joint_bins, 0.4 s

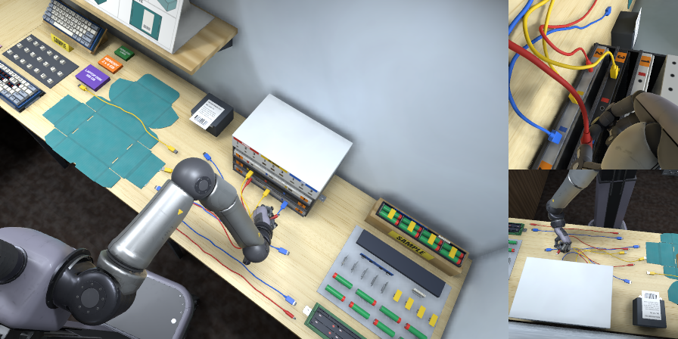R joints 108 11 -40 109 -42 73 -27, 456 -406 94, 52 -48 -71, 67 74 -1, 3, tips 15 26 91, 16 45 92, 6 37 53, -8 36 47. Torso joints 834. Base. Camera 81 -431 1130, 44 12 -89, 36 -93 5

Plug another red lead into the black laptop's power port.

124 119 124 99 89 139 135 1 128 128 128 128 128 128 128 128 128 128 128 128 128 128 128 128
